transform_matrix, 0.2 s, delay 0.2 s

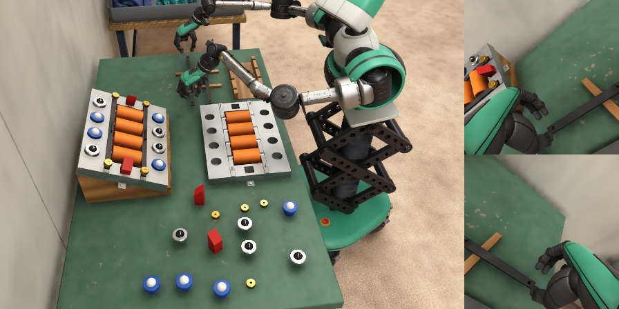R 661 -415 55, 1 0 -100, 100 1 1, 28, tips 15 26 124, 24 68 125, 6 68 125, -10 40 66, -22 39 60. L 657 -75 54, 0 0 -100, -100 -1 0, 28, tips 15 -26 125, 24 -68 125, 6 -68 126, -10 -40 66, -22 -39 60. Base. Camera 657 1311 1061, -8 -71 -70, -99 12 0
right matrix: -0.013 1.000 0.005 0.661 1.000 0.013 -0.001 -0.415 -0.001 0.005 -1.000 0.055; gripper: 0.028; thumb: 0.015 0.026 0.124; index: 0.024 0.068 0.125; middle: 0.006 0.068 0.125; ring: -0.010 0.040 0.066; little: -0.022 0.039 0.060
left matrix: 0.012 -1.000 0.003 0.657 -1.000 -0.012 -0.004 -0.075 0.004 -0.003 -1.000 0.054; gripper: 0.028; thumb: 0.015 -0.026 0.125; index: 0.024 -0.068 0.125; middle: 0.006 -0.068 0.126; ring: -0.010 -0.040 0.066; little: -0.022 -0.039 0.060
base: 0.000 0.000 0.000

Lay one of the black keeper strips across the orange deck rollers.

right matrix: -0.012 1.000 0.005 0.659 1.000 0.012 -0.001 -0.415 -0.001 0.005 -1.000 0.018; thumb: 0.015 0.025 0.124; index: 0.024 0.069 0.125; ring: -0.010 0.040 0.067; little: -0.021 0.039 0.060
left matrix: 0.003 -1.000 0.003 0.657 -1.000 -0.003 -0.004 -0.073 0.004 -0.003 -1.000 0.018; thumb: 0.015 -0.025 0.125; index: 0.023 -0.069 0.126; little: -0.021 -0.038 0.059
